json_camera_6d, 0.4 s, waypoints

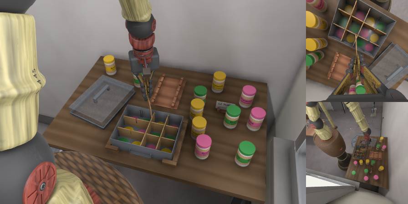R -21 -32 923, 5 68 73, -98 16 -9, 2. Base. Camera 766, -4 -69 -72
{"arm": {"position": [-0.021, -0.032, 0.923], "rotation": [0.179, 0.713, -0.679, -0.983, 0.163, -0.088], "gripper": 0.002}, "base": [0.000, 0.000, 0.000]}

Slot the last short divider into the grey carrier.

{"arm": {"position": [-0.072, 0.031, 0.865], "rotation": [-0.304, 0.700, -0.646, -0.952, -0.193, 0.240], "gripper": 0.000}, "base": [0.000, 0.000, 0.000]}
